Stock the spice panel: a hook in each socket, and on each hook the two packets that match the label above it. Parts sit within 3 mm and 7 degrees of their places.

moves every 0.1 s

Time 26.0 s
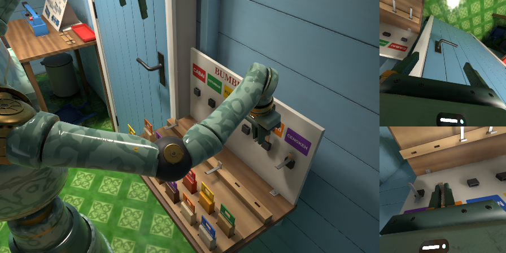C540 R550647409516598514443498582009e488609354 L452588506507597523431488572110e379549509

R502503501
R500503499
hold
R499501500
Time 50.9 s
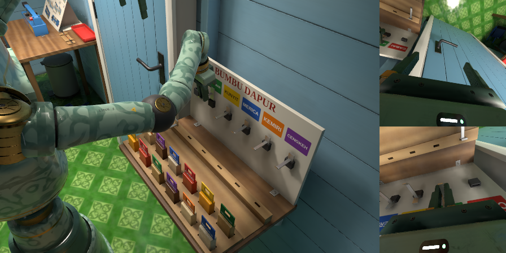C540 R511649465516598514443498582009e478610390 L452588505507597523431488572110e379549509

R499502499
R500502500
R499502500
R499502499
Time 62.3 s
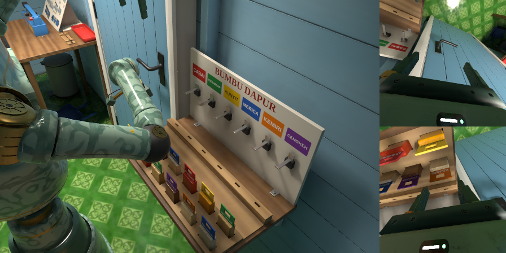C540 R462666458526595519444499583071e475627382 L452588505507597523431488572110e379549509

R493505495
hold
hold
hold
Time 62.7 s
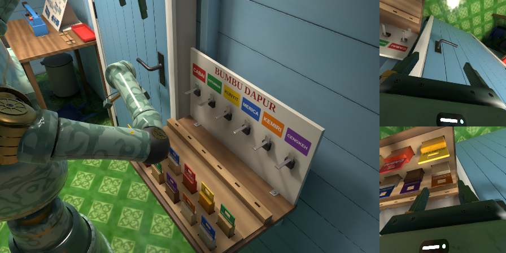C540 R460667457525595518444499583071e475628382 L452588505507597523431488572110e379549509

R500506500
R500514500
R499524499e492517494
R499530499e490520493
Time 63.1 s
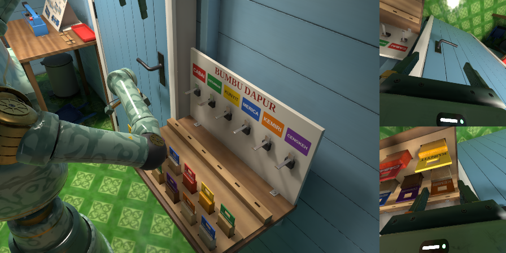C540 R460676457525595518444499583071e473632381 L452588505507597523431488572110e379549509

R499527499e492515494
R500520499500500501500e494510495
R500513499
R500508499
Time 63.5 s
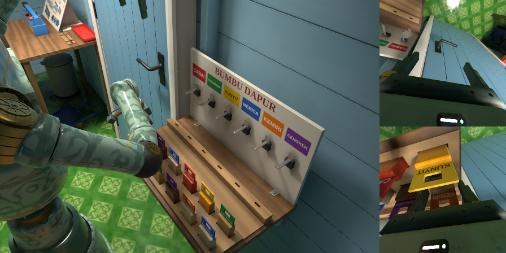C540 R460684457524595518445498583071e470637379 L452588505507597523431488572110e379549509

R500504500
hold
hold
R499499499500500500480
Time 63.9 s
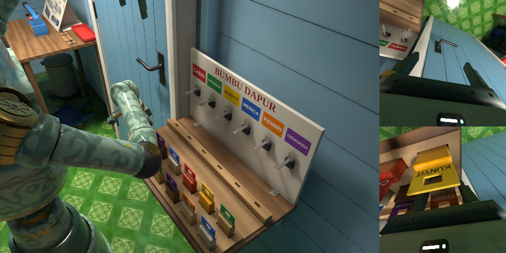C540 R460685457524595518444498583071e469638379 L452588505507597523431488572110e379549509

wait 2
R500499500500500500493
hold
R500499500500500499492
hold
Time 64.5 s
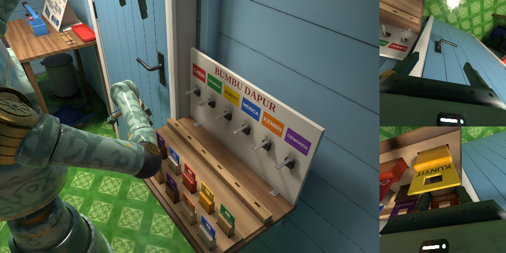C540 R461685457525595518445499583056e469638379 L452588505507597523431488572110e379549509

hold
R500491500
R501480501
R508471506500500501500
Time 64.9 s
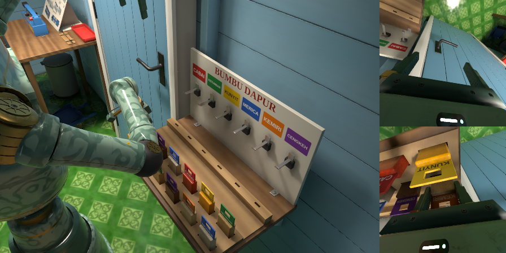C540 R461680457525595518444499583056e470636379 L452588505507597523431488572110e379549509

R518466510
R530470505
R538478495
R539487481
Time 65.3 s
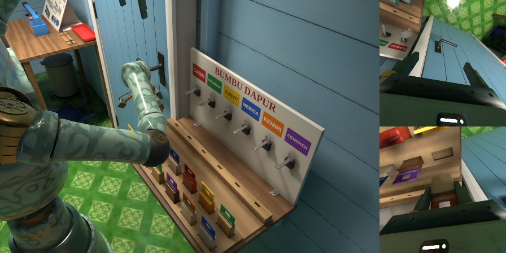C540 R471669459524595518444498583056e476628379 L452588506507597523431488572110e379549509

R538494469
R537498465
R536499464
R536498464
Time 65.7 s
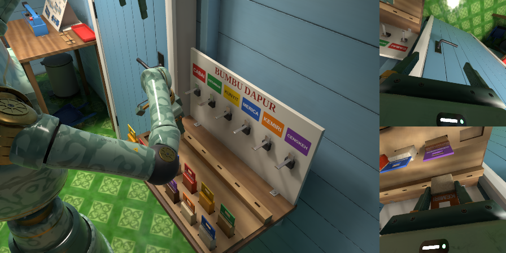C540 R490666444524595519444498583056e481626362 L452588505507597523431488572110e379549509

R537498464
R537498464
R536498464
R536498464
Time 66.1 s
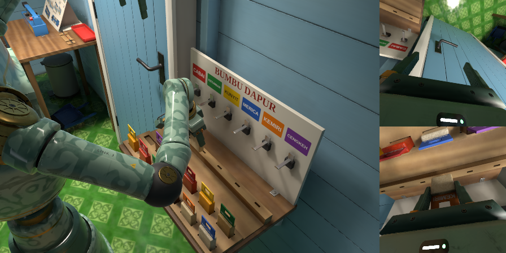C540 R504665430525595519444498583056e483624347 L452588505507597523431488572110e379549509

R536498464e498497471
R536498464
R536499464
R537498465500499500500
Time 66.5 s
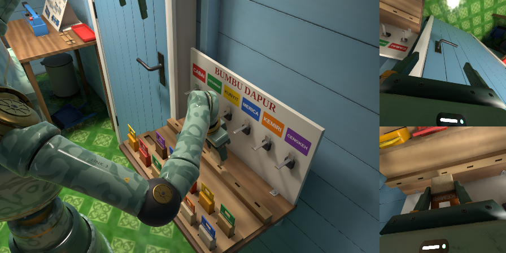C540 R522665412525595519444498583056e482621335 L452588505507597523431488572110e379549509

R536498468
R535499479
R533500492
R524500501
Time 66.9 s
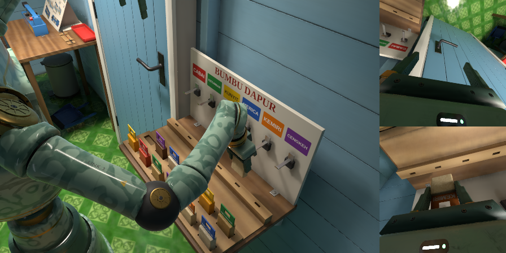C540 R538664402524595520443497582056e482620333 L452588505507597523431488572110e379549509

R513499506
R505499504
hold
hold
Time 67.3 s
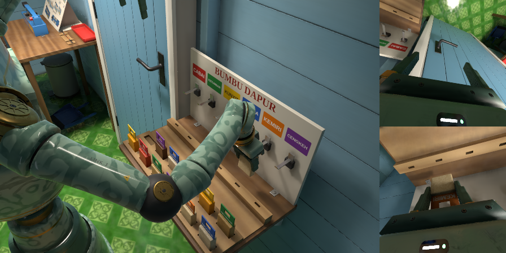C540 R542665403525595520443498582056e483620337 L452588505507597523431488572110e379549509

hold
R505499505
R510499509
R513500511499500499500
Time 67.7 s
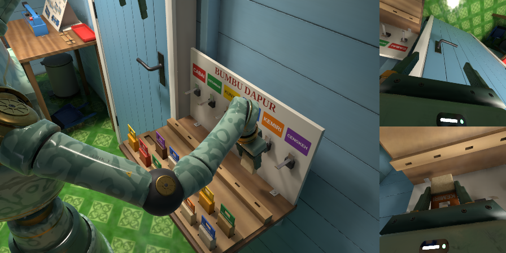C540 R545665406525595520443498582056e484619340 L452588505507597523431488572110e379549509

R514502511
R515502511501500498500
R513501510502500497500
R509501506
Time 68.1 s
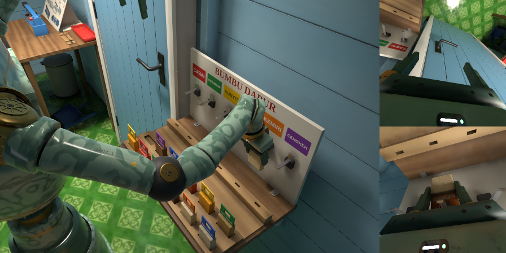C540 R551666411527594521443498582056e485619348 L452588505507597523431488572110e379549509

R505502503
hold
hold
R499500500
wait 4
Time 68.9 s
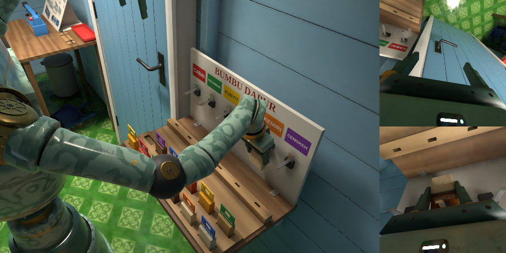C540 R552666411528594521443498582056e485619350 L452588505507597523431488572110e379549509

hold
hold
R500501499
hold
hold
R500501499500500500516
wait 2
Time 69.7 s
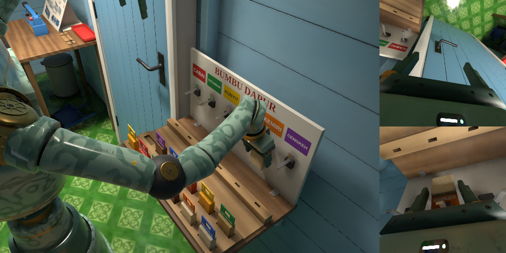C540 R552667411528594521443498582072e485620350 L452588505507597523431488572110e379549509

hold
R498499499
R492499495
R484498489
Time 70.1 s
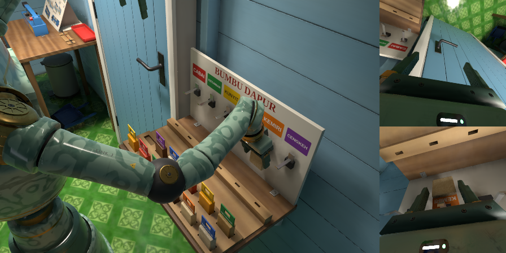C540 R550667409528594521443499582072e485620348 L452588506507597523431488572110e379549509

R473497481
R464498474
R459499471
R457499470
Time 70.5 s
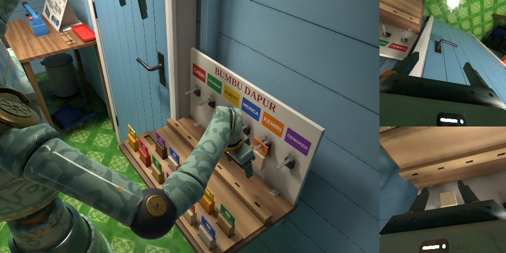C540 R536666400528594521443499582072e480620329 L452588505507597523431488572110e379549509

R456501470500500502500
R457502471
R461502473499501502500
R467502477
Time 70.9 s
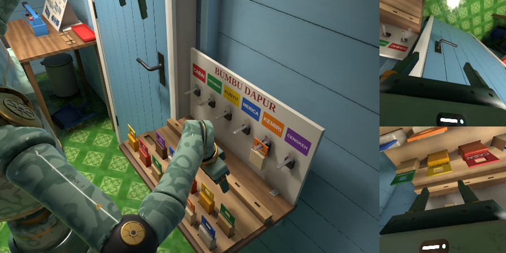C540 R518667387527594520444499583072e473614310 L452588505507597523431488572110e379549509

R477502485499500502500
R487501491
R494500496
hold
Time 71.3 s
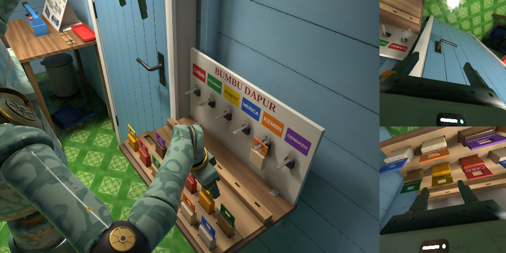C540 R511667383526595519444499583072e471611305 L452588505507597523431488572110e379549509

hold
hold
R500506499
R499515499
R499524499
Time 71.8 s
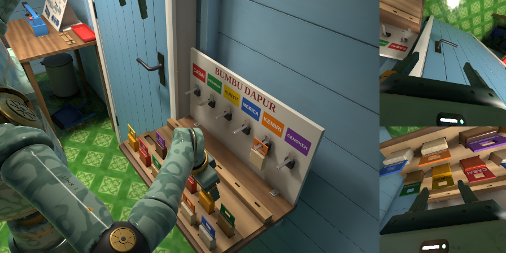C540 R511671383526595519444499583072e470612305 L452588505507597523431488572110e379549509

R499530500
R499527500
R499520499
R499514500
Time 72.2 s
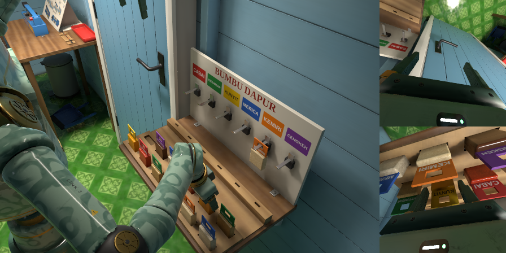C540 R511682383526595519444498583072e469617307 L452588505507597523431488572110e379549509

R499509499
hold
R500500500
hold
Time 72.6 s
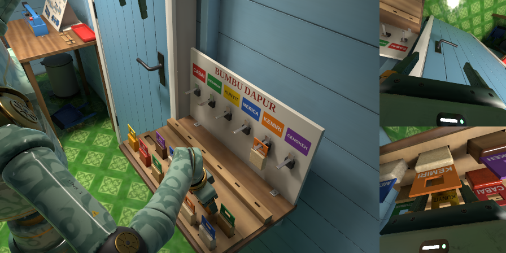C540 R511685382526595519444499583072e469618307 L452588505507597523431488572110e379549509

R500499500500500500479
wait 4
R499500500500500500492
hold
hold
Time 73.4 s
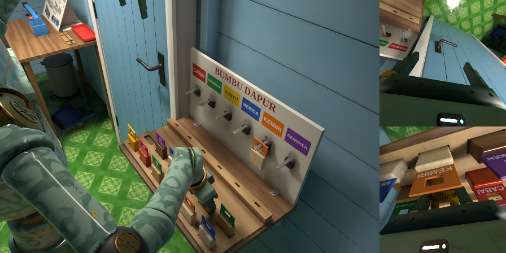C540 R511684382526595519444499583056e469618307 L452588505507597523431488572110e379549509

R500490500
R501479501
R510469507
R518465515
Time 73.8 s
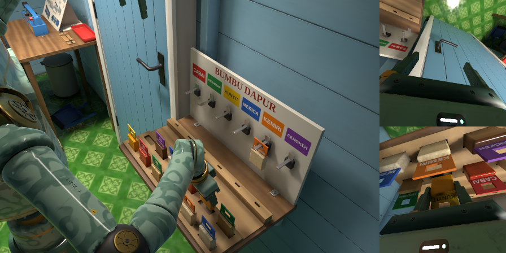C540 R512676384526595519444499583056e471615307 L452588505507597523431488572110e379549509

R517470529
R511479541
R501487548
R492493551
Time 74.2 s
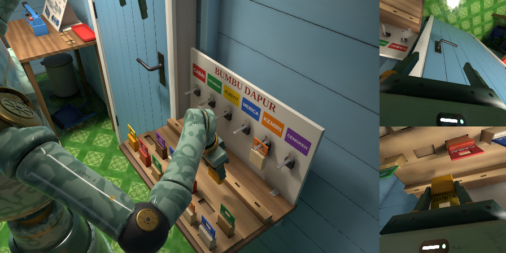C540 R517667400525595519444498583056e478620322 L452588505507597523431488572110e379549509

R487496551
R487496551500499500500
R487496552
R489496551
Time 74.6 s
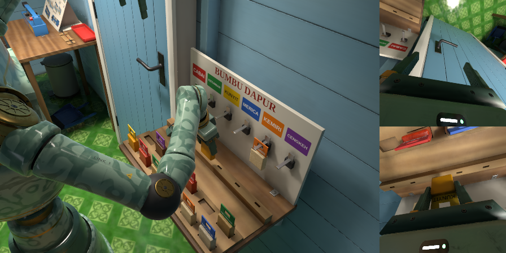C540 R512665423524595518443499582056e482624344 L452588505507597523431488572110e379549509

R498497544
R507499536
R511500523
R510500511
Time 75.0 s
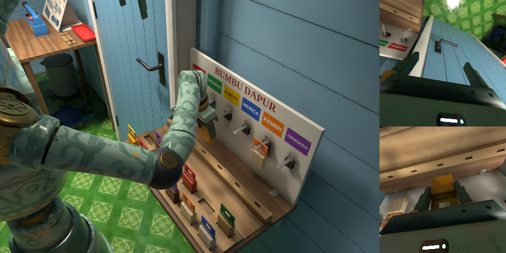C540 R514665439524595518443499582056e483624360 L452588506507597523431488572110e379549509

R505500503
hold
hold
hold
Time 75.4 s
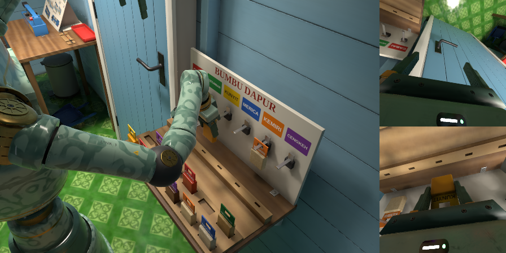C540 R516665440525595519443498582056e483624361 L452588505507597523431488572110e379549509

R506499503
R513500507500499499500
R515501510
R514503511
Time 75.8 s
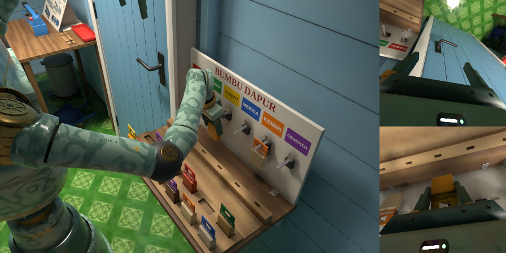C540 R520665443525595519443499582056e482623365 L452588505507597523431488572110e379549509

R514502510501500499500
R514501509502500498500
R510501507
R505502503
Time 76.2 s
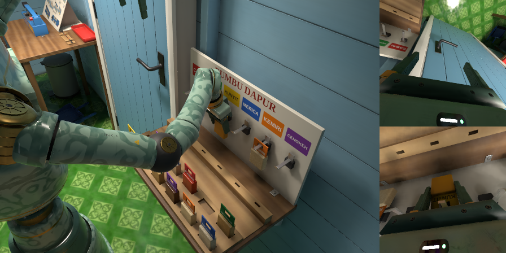C540 R526666447526594520443498582056e482622371 L452588505507597523431488572110e379549509

R501501501
hold
R499500500
hold
R500500500500500499516
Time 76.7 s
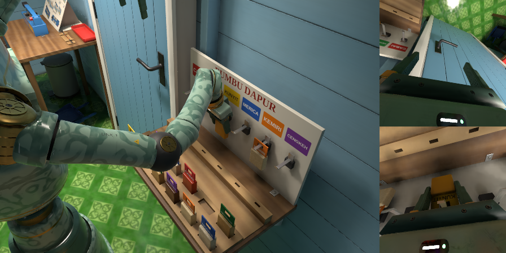C540 R527667447527594521443498582056e482622371 L452588505507597523431488572110e379549509

hold
hold
hold
R498499498
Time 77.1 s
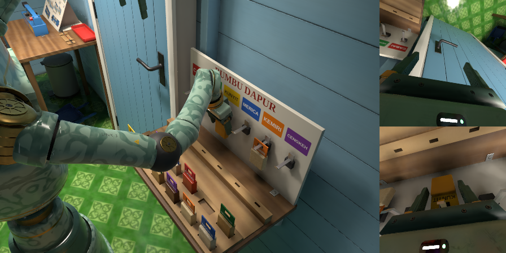C540 R527667448527594521443499582072e482623371 L452588505507597523431488572110e379549509

R492499494
R484499489
R473498481
R464498474500500501500
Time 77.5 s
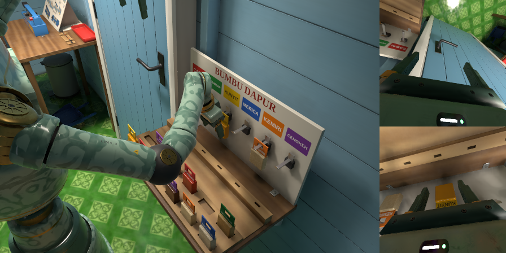C540 R517666441528594521443499582072e482625363 L452588505507597522431488572110e379549509

R460499471
R458500471
R458501471499501502500
R458502471
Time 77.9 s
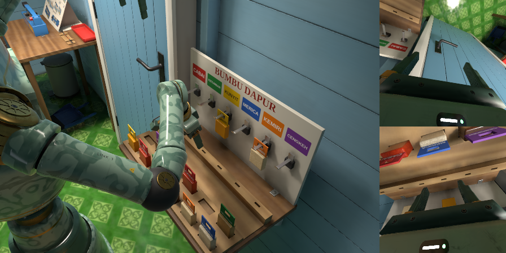C540 R499666428527594520443498582072e481627348 L452588505507597522431488572110e379549509

R462502474499501502500
R468501478
R477501484
R487501491499500501500
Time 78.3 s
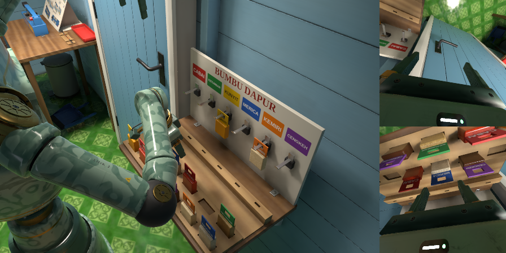C540 R486667420526595519444498583072e480627339 L452588505507597523431488572110e379549509

R494501496
R498500499
hold
hold
R500506500
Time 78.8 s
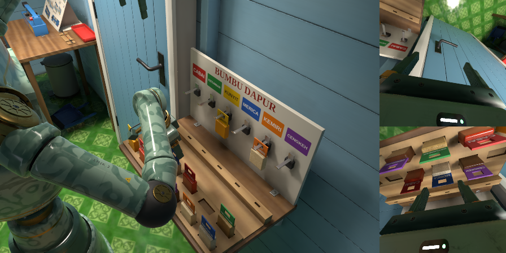C540 R486667419525595519444499583072e480627338 L452588505507597523431488572110e379549509

R499514500
R499524500
R499530500499500500500
R499527499
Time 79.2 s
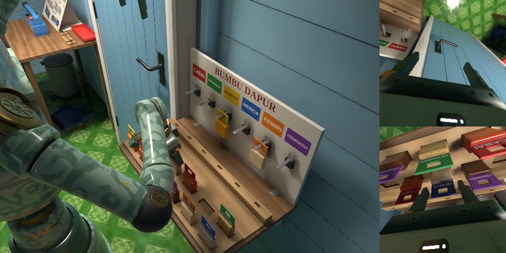C540 R486677420525595518444499583072e477632338 L452588505507597523431488572110e379549509

R499521499
R499514499
R499508499
R499504500
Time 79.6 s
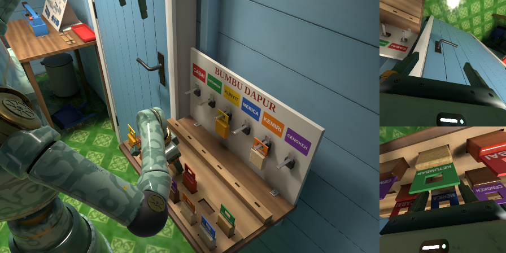C540 R485684419525595518444499583072e475635338 L452588505507597523431488572110e379549509

hold
hold
R500499500500500500479
hold
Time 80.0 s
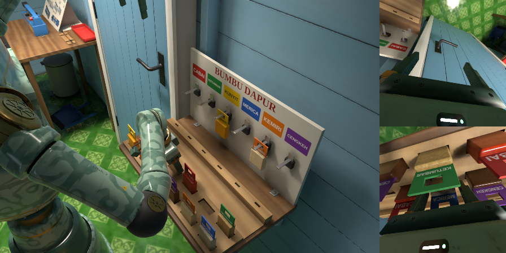C540 R485685420525595518444499583069e475635338 L452588505507597523431488572110e379549509

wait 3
R499499500500500500492
hold
hold
R500491499
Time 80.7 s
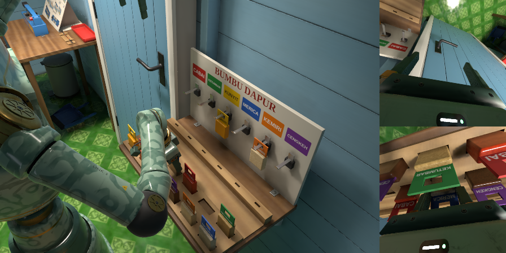C540 R485684420525595518444499583056e475635338 L452588505507597523431488572110e379549509

R501481500
R508472505
R517467510
R528470512
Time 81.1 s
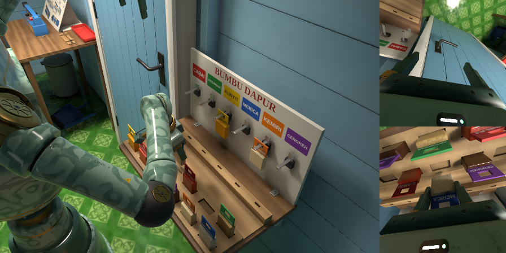C540 R491672422525595518444499583056e479630340 L452588505507597523431488572110e379549509

R537476509
R542484499
R545490490
R547494487
